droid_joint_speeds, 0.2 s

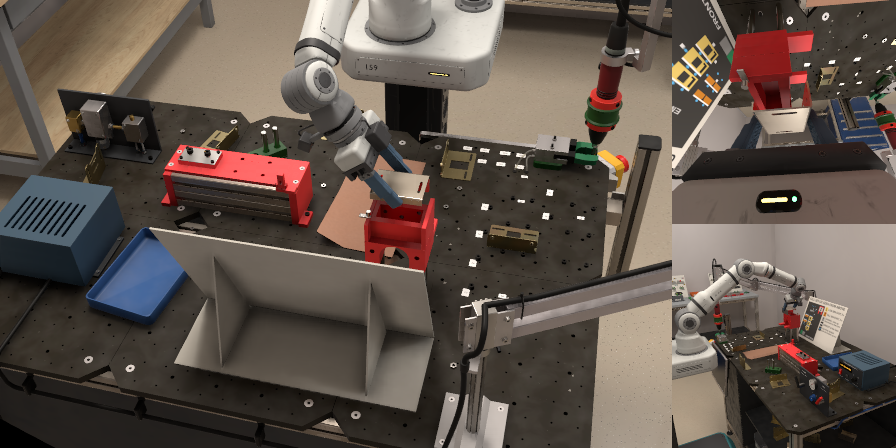R joints -1 48 67 41 71 75, 733 148 239, -1 62 -79, -100 0 1, 64. Torso joints 576. Camera 1741 379 1125, -69 -24 -68, -27 96 -6

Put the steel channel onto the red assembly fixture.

[-0.02, 0.01, 0.11, -0.01, -0.12, -0.11, 0.51, 0.000]
